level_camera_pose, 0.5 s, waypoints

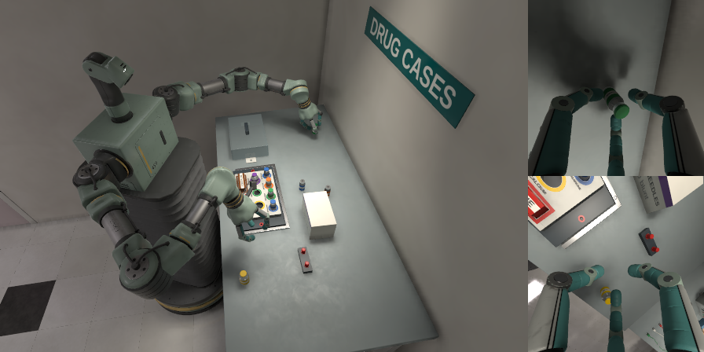R -62 795 489, 34 94 -5, 52 -23 -82, 41, tips 0 -28 146, 25 14 147, -25 14 146. L 215 904 1133, 39 92 4, 74 -34 59, 43, tips 0 29 147, 26 -15 147, -26 -15 147. Base. Camera 947, -3 74 67, 100 4 0
R485699372534594495552477418041t500500500i500500500m500500500 L554726533539592504574466559043t500500500i500500500m500500500 B500500500

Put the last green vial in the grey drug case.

R483700369534594495550478416050t500495500i504503500m496502500 L554726533539592504574466559033t500494500i495502500m504502500
